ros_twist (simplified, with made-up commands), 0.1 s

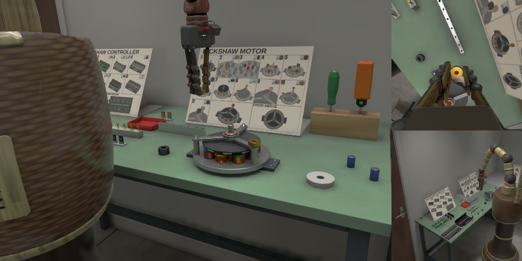R 326 -419 174, 1 0 -100, 50 -87 0, 26. Base. Camera -624 -291 361, 94 -10 -32, -13 -99 -5

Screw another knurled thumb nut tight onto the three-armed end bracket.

twist: {linear: {x: -0.137, y: -0.169, z: -0.024}, angular: {x: 0.00, y: 0.02, z: 0.72}}
gripper: {position: 0.017}
cmd_vel: {linear: {x: 0.000, y: 0.000}, angular: {z: 0.00}}
